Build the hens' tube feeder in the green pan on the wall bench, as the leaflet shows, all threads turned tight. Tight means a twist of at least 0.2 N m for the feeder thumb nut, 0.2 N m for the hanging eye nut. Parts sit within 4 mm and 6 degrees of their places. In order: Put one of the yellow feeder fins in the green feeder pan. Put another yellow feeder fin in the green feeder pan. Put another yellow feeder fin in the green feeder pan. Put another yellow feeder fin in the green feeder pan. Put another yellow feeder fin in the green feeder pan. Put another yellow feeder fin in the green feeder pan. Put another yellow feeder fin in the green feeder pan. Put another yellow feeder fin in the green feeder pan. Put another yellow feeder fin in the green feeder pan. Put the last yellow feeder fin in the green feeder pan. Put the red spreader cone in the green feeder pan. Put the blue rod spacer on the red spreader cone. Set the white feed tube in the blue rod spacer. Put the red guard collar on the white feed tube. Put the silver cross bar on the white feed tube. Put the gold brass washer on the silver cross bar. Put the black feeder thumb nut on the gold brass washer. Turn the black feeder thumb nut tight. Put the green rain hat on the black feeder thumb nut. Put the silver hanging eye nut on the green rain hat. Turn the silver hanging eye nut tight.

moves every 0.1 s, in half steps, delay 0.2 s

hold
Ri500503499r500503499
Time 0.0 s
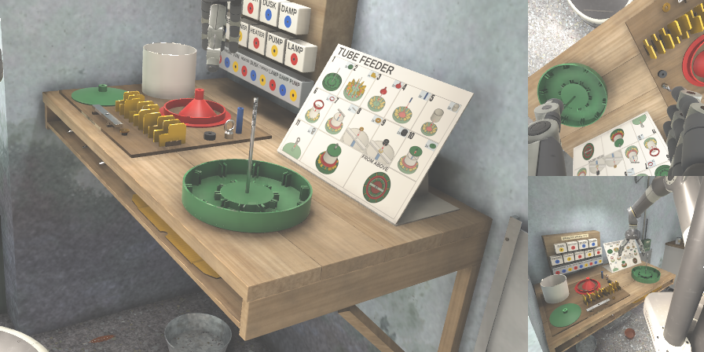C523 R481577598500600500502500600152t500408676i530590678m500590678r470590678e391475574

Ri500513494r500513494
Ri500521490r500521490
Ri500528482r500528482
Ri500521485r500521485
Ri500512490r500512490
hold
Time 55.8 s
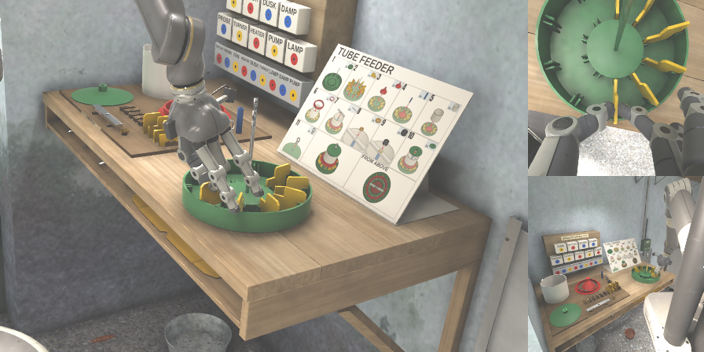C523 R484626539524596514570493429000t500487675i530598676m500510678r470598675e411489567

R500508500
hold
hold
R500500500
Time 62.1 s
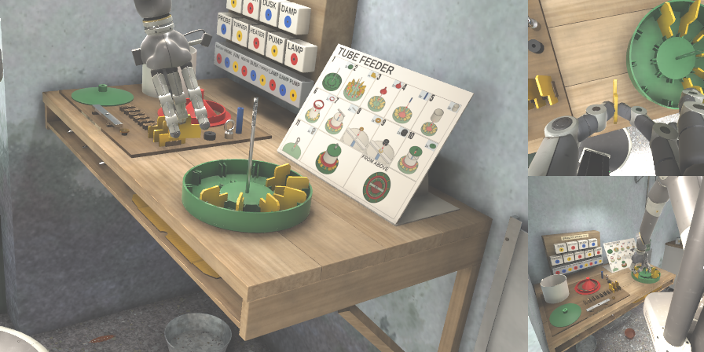C523 R467611583527596499527492404000t500487675i530603674m500510677r470595676e383473584

R538520397500512498500
R531518420500510498500
R520514446
R510508471500504500500
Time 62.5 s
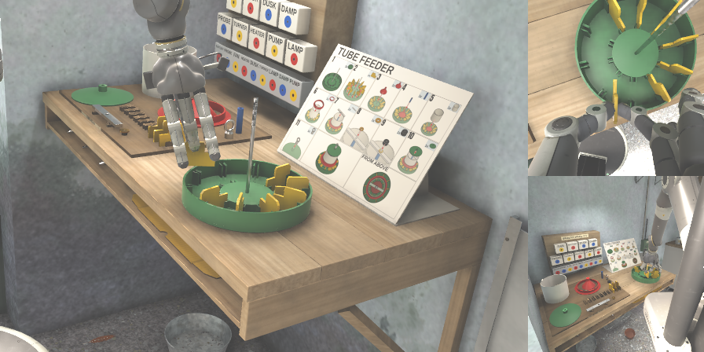C523 R476616559526596498517493402000t500487675i530603674m500510677r470594677e394477576

hold
R500500500498500498500
hold
hold
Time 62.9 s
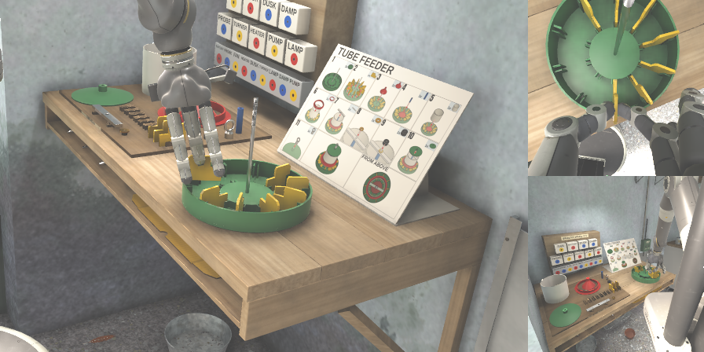C523 R478618554526596498515494401000t500487675i530603674m500510677r470594677e396478574

R500510498
R500520498500500498500
R498522498
R494520497500500498500
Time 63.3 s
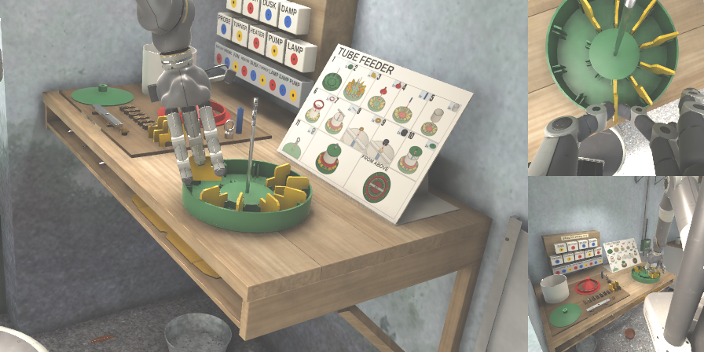C523 R478620554527596497515493401000t500487675i530603674m500510677r470594677e397478573

R496520499
R498522500
R500522500
R500518500
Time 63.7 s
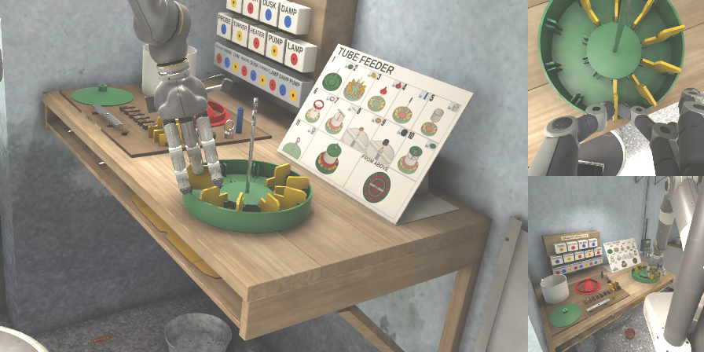C523 R477624553528596497515493401000t500487675i530603674m500510677r470594677e400480572

R500514500
R500508500
R502504500
hold
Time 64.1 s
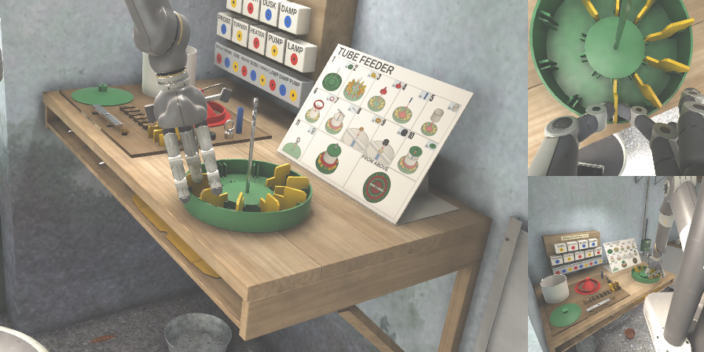C523 R477628553528596497515493401000t500487675i530603674m500510677r470594677e402482571

R500500500
hold
Rt500507497i500504498m500488495
Rt500502499i500502499m500496498
R500498500t500499500i500499500m500501500
Rt500498500i500498501m500502500
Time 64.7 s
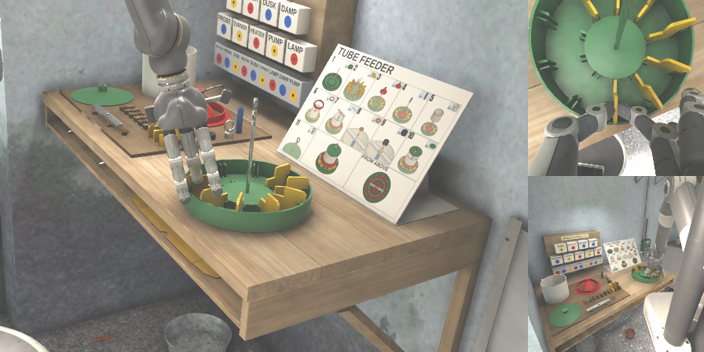C523 R477628553528596497515493401000t500487675i530605672m500510677r470594677e402482571

R500494500t500497500m500503500
R500480500t500497500i500497502m500503500
R499464504t500499500i500501500m500501500r500504498
R492454525500496502500i500511493r500515492
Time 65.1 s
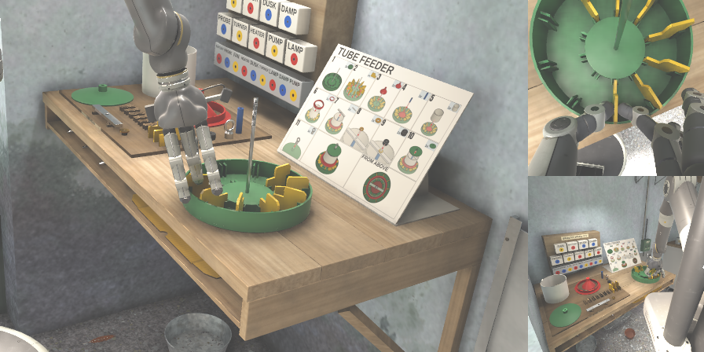C523 R477626553528596497515493401006t500484675i530602674m500513678r470594677e401481571

R486452552499492504500i500515490r500517491
R479462584497490506500i500511492m500501500r500519488
R474476605497488506500i500513490m500501500r500516489
R472486617495484507500t500500501r500513490
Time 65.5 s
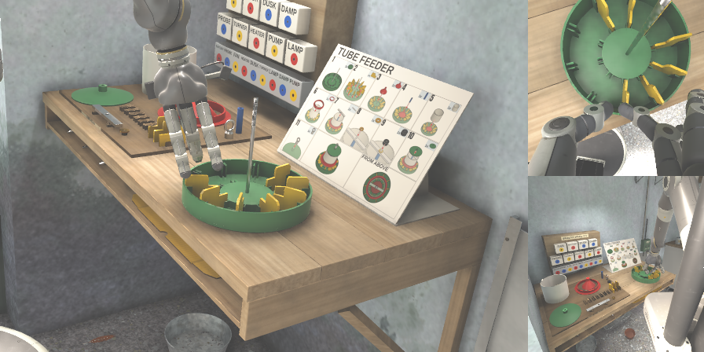C523 R474616564526596498520493402007t500484675i530613667m500514678r470611668e392476579

R472490617495482509500i500510492
R472492617494480511500i500505496r500504496
R472494617492478513500i500504496
R470500619488478514500i500503497r500502498
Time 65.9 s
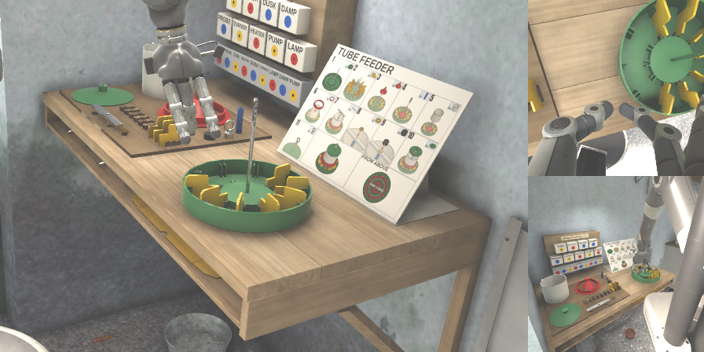C523 R468614591520598497534491406008t500484676i530622660m500515678r470623659e384476592

R466508618487478516500
R462516616490482513500
R461520611495488507500r500505496
R462522605495492505500
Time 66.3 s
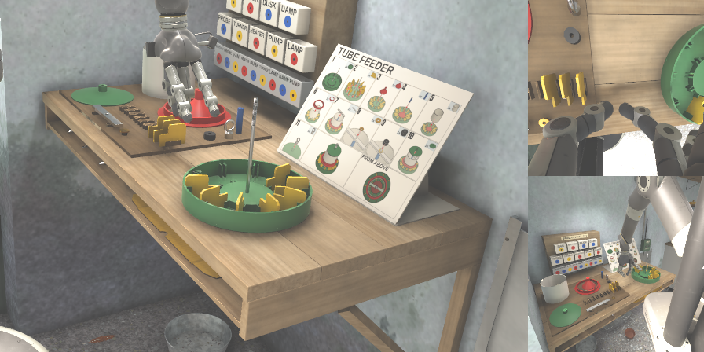C523 R460615617511599491549487414008t500484676i530624657m500515678r470622660e380481606

R465524596497494506500r500503497
R475520571497494504500
R483514544
R491508521
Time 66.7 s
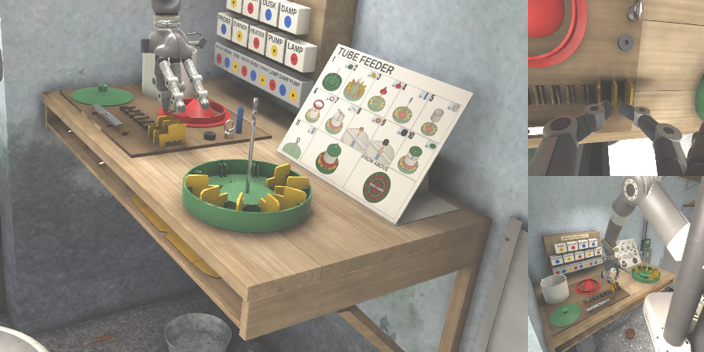C523 R452620637508599488554485417008t500484676i530625657m500515678r470625656e378487617

hold
hold
hold
Rr500499501
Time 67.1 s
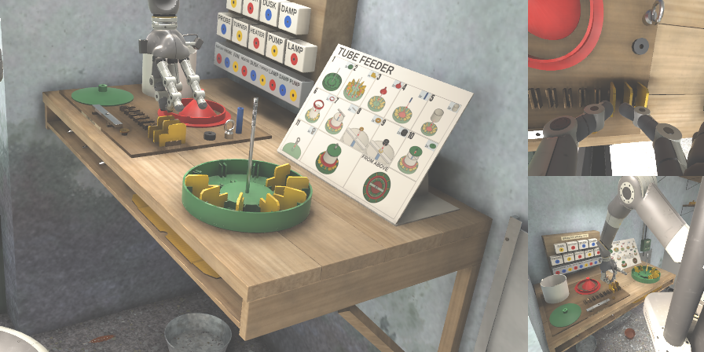C523 R451621640508599488554485417008t500484676i530625657m500515678r470625656e377488618

hold
R500508498
R500526498
R498536502
R497530506
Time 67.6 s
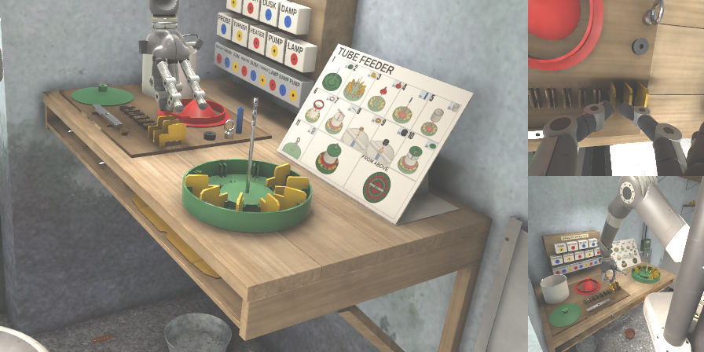C523 R451623640508599488555486417008t500484676i530625657m500515678r470624657e378489619

R497518504t500506500m500496501
R498508500
Rm500495500
R500500500t500501499m500498499
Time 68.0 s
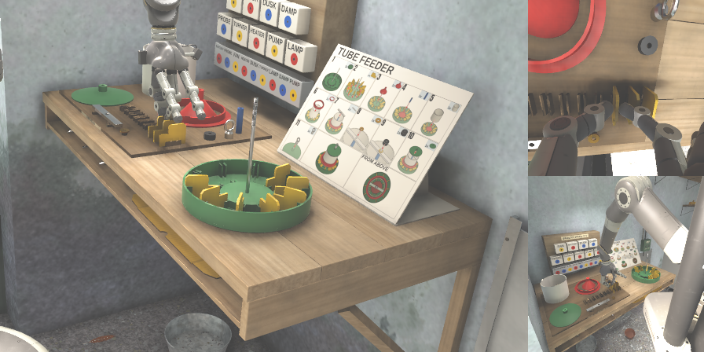C523 R450628641508599488554485417005t500486676i530625657m500514678r470624657e380491621

Rt500504498i500497502m500491496r500498502
Rt500509496i500493506m500485493r500493506
Rt500512494i500493506m500482491
R500490500t500511495i500492506m500483492r500492506
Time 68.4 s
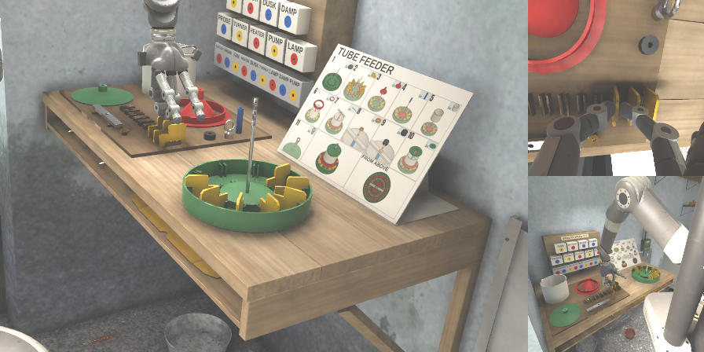C523 R450629641508599488554486417001t500487676i530623658m500512678r470624658e380491621

R500472500t500511495i500492506m500482492r500492506
R503448496500498500500i500492506r500492506
R505422491500496502500i500492505r500492505
R519414479502488502500i500492505r500492505
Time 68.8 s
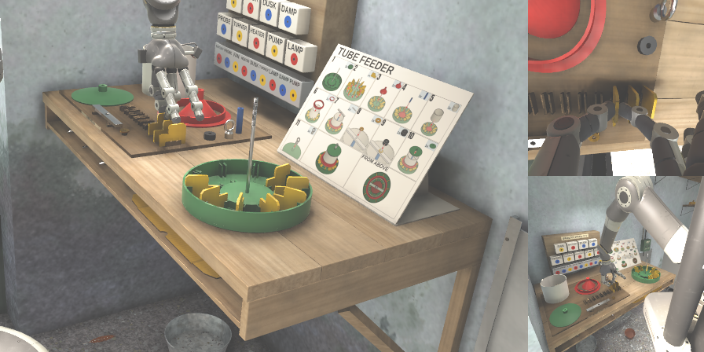C523 R451624641508599488555485418000t500488676i530614665m500511678r470614666e378488619

R537426459502476502500i500492505r500492505
R556454438501466504500i500492505r500492505
R571482422503456505500i500492504r500493504
R580504413503454505500
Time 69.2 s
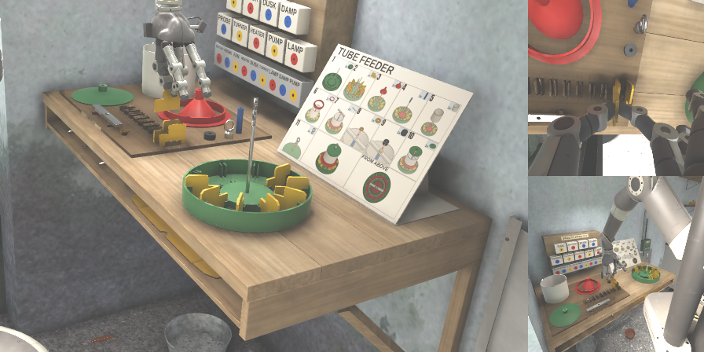C523 R457607634509599491566487426000t500488675i530605671m500511678r470605672e379481607

R582518412504460503500i500495502
R582524413502464502500i500496502r500498501
R584522414502468502500
R584522414502472500500
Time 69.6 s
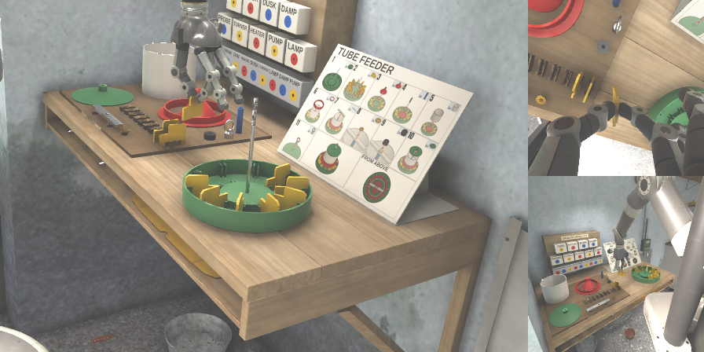C523 R474609615508600495587491451000t500488675i530597675m500511678r470599675e393483597

R586520414500474500500
R582520417500474500500
R577520423500474498500
R565518433500480498500
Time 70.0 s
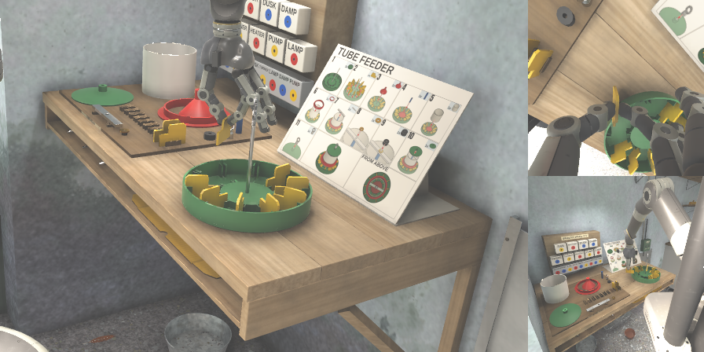C523 R493614596507600497596493471000t500488675i530595676m500511678r470598675e409492588

R545514454500486500500
R524508477500492500500
R509502491
R500500498500500498500
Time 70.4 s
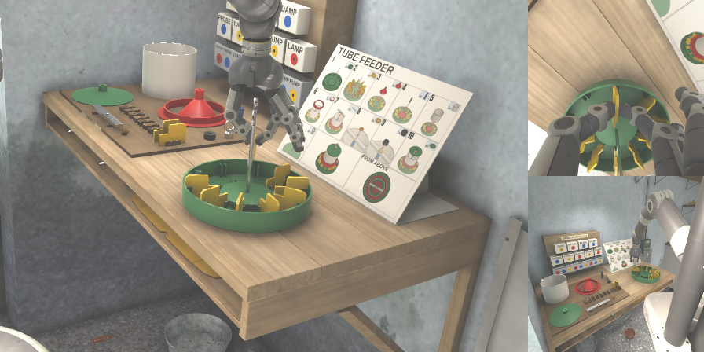C523 R506618583506600499599494485000t500488675i530595676m500511678r470598675e417498581

hold
hold
R498510500499500496500
R496520499499500494500
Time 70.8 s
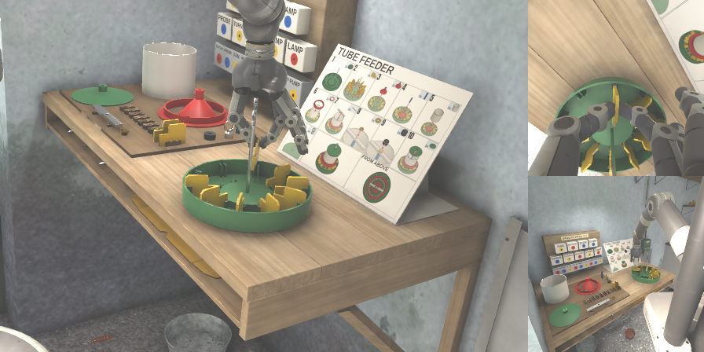C523 R507618583507600499599493486000t500488675i530594676m500511678r470598675e417498581

R498522502
R499520504500500498500
R501520504
R500520502
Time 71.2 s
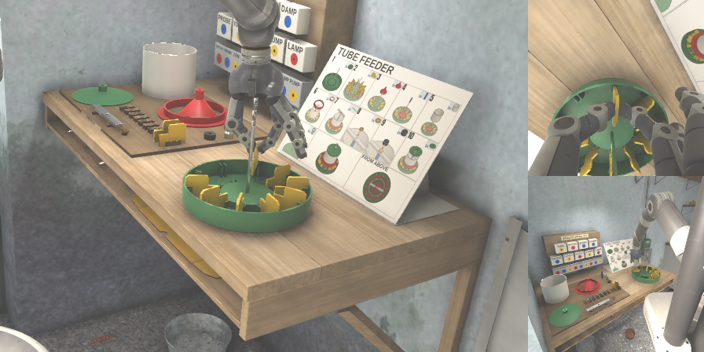C523 R506622583510600499598490486000t500488675i530594677m500511678r470598675e417499581

R500520500
R500520498
R500514498
R500508500
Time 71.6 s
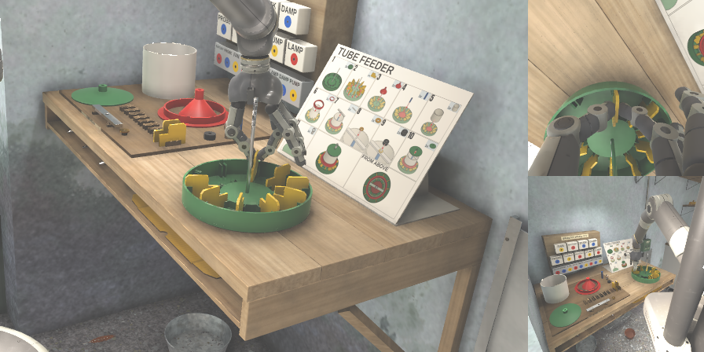C523 R506627583510599499598490486000t500488675i530594677m500511678r470598675e419501582

R500504500
hold
hold
Rt500508497m500487495r500499500
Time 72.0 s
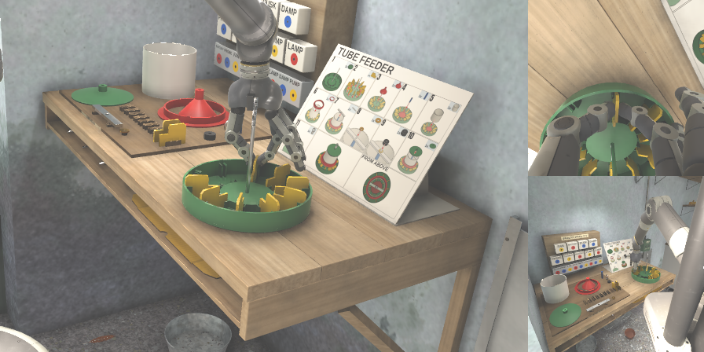C523 R506628583510599499598490486000t500488676i530594677m500511678r470597675e419502582

R500498500t500503499m500495498
Rt500499500m500501500r500501500
R500494500t500498500m500502500r500501500
R498478502t500497500m500503500
R493460505500504500500t500500499m500499499
R472448524500522500500t500499500m500501500
R450446547498544500500t500498500i500513494r500511494
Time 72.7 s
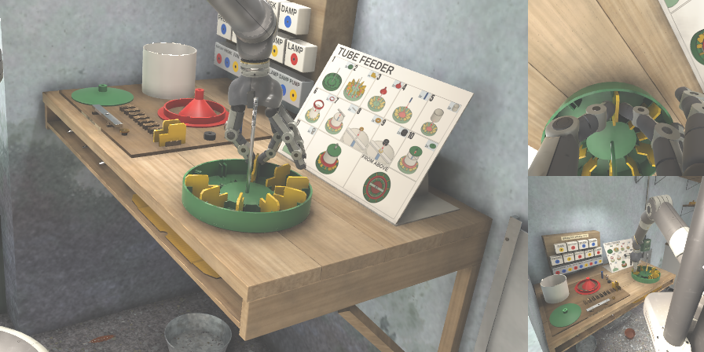C523 R506625583510599499598489485005t500486676i530594677m500514678r470598675e417499582

R426454574498558498500i500517491r500515491
R412468588498564498500i500517490r500514491
R407486591498556500500i500513491r500510493e425474578
R406502595498542500500t500499500i500512491r500510492
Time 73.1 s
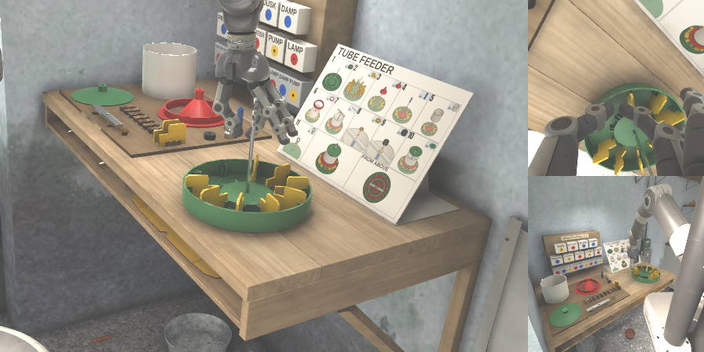C523 R493614596511599495587488452006t500485676i530607671m500514678r470609669e402489594

R406516595498534500500i500512491r500511491
R407522593498528500500
R409526589498524500500
R418526583498522500500i500502498
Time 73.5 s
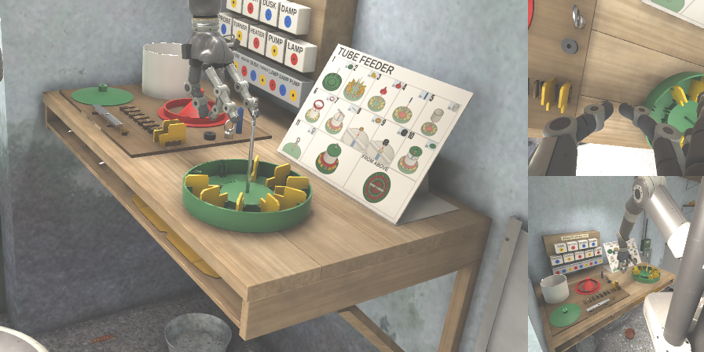C523 R473615616510599491567486427007t500484676i530622660m500514678r470621660e388486609

R438522563500518502500r500501499
R460516538500512502500r500501499
R481508517i500503497
hold
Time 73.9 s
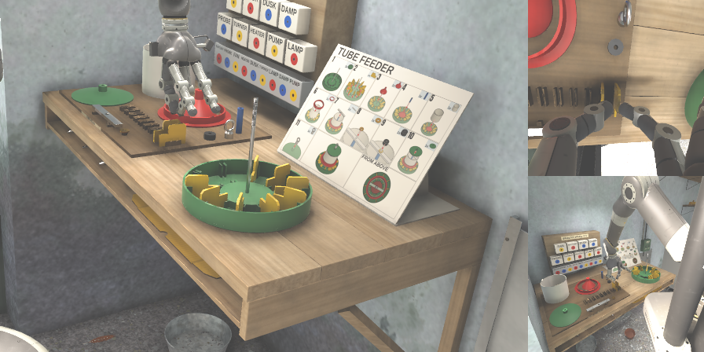C523 R456620632508599488555485418008t500483676i530623659m500514678r470624658e379488617

hold
hold
hold
R502518500
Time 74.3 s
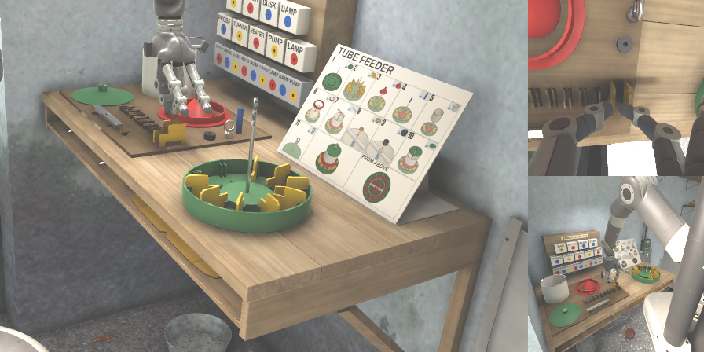C523 R455621634508599488554486417008t500483676i530622659m500514678r470625657e379488618

R502536500
R500536502
R497524506t500504500i500502498m500496500
R495512503t500505500m500495500
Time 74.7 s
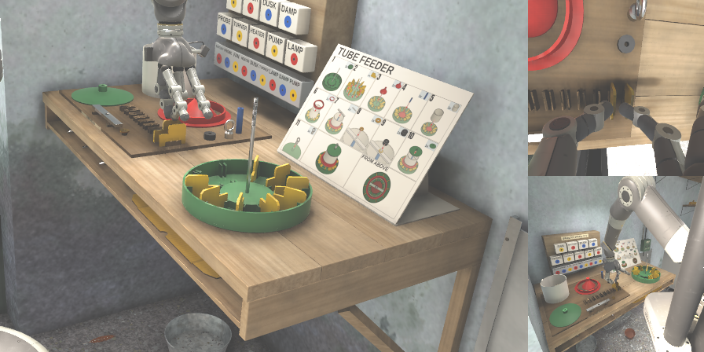C523 R455626634508599488554486417008t500484676i530622659m500514678r470625657e381491620

R500504502m500495500
R500502500t500501500m500499500
Rt500503498i500502498m500492496r500498502
Rt500507496i500498501m500486493r500493506
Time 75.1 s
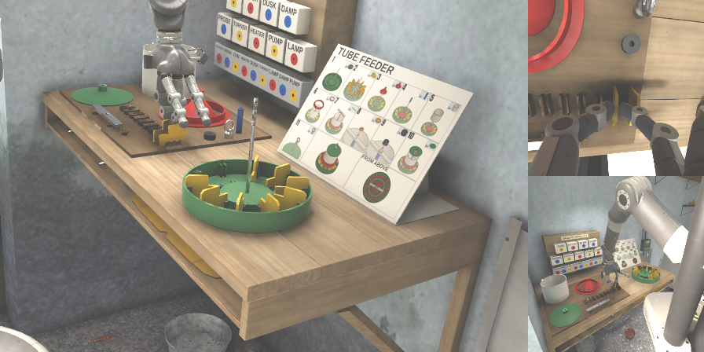C523 R455629635508599488554486417002t500487676i530621660m500512679r470625657e382492620

Rt500511495i500494505m500482491
Ri500493506r500493506
Ri500494504r500492506
R500488500i500495504r500492506
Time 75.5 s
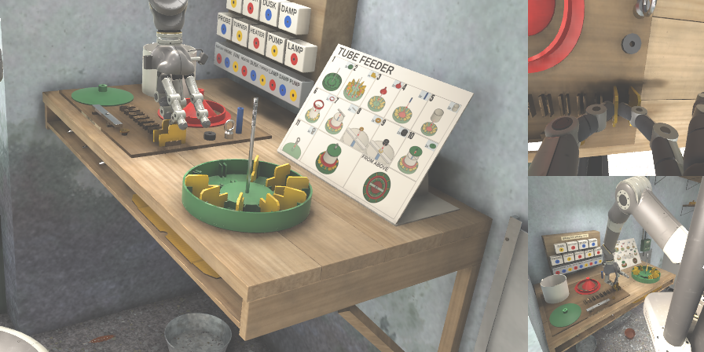C523 R455629634508599488554486417000t500487675i530615665m500510677r470619662e382492621

R500468500i500495503r500492506
R499442494500494500500i500494504r500492505
R498414486500484500500
R501408466502466502500i500495503r500497502
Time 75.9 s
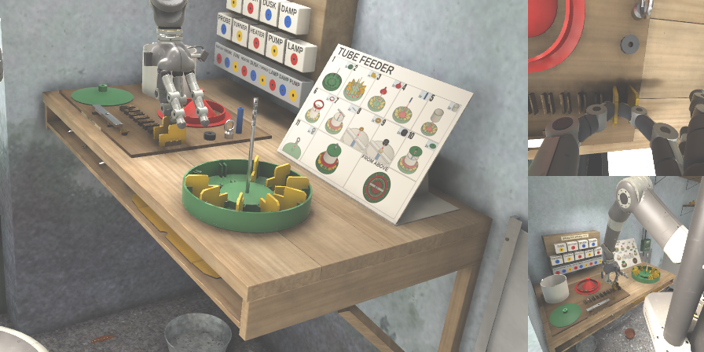C523 R455624634508599488555486418000t500488675i530609669m500510677r470611668e379488618

R504426438501442504500r500496502
R514452421501428504500r500495503
R525476417501426504500i500498501r500497502
R533490418502428502500i500498501r500497501
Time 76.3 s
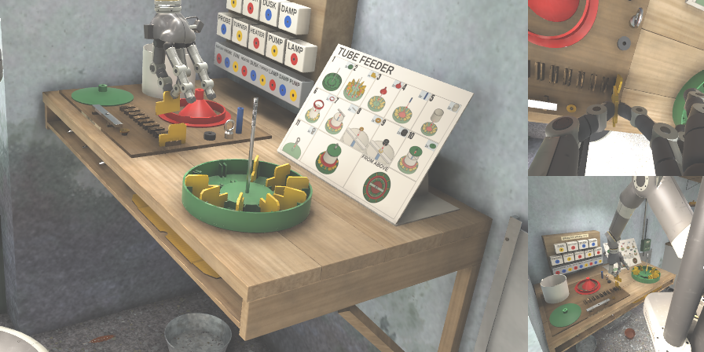C523 R455606625510599493580487441000t500488675i530604673m500510677r470605672e376475600

R535498420500430502500
R537502421500432502500i500498501r500499500
R538506421500434502500i500498501m500484493r500497501
R538514421500434502500i500498501r500496502
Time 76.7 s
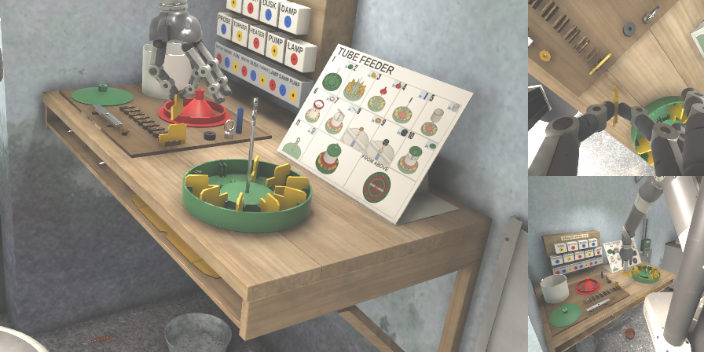C523 R463604607511599499599489492000t500488675i530602674m500510677r470600674e382473586

R536520423500432502500
R536524425500432502500i500498501r500496502
R536530423498430502500
R537534421498428500500
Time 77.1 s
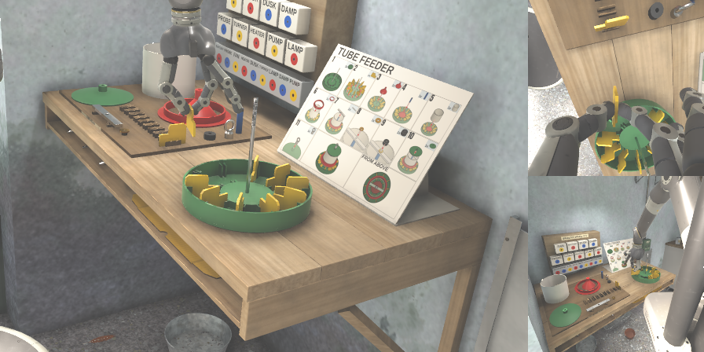C523 R471608589508600504590491543000t500488675i530600674m500510677r470597676e392476576

R534536424500430500500
R528532439500444500500e540526462
R519524458498460500500
R509512483498480500500
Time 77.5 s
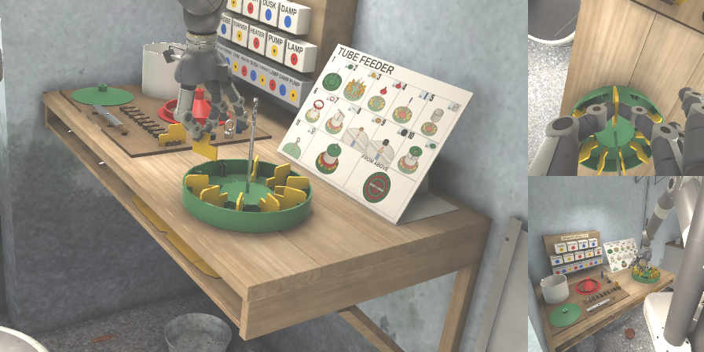C523 R479615572504600507556492582000t500488675i530599675m500510677r470595676e403482565

R501502496
hold
hold
R500510500500500498500
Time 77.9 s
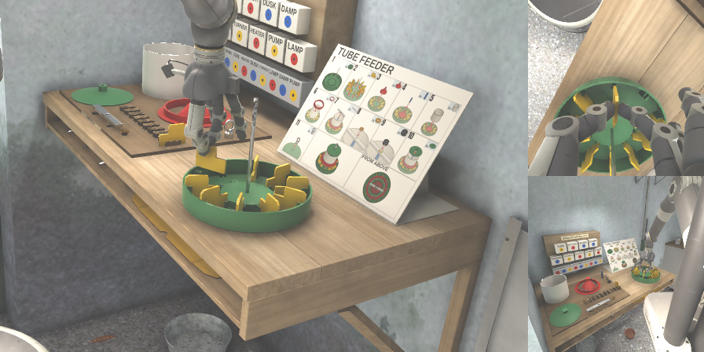C523 R480618569503600507545493589000t500488675i530599675m500510677r470595676e404483563

R498520498
R496524499
R496522501
R496520501
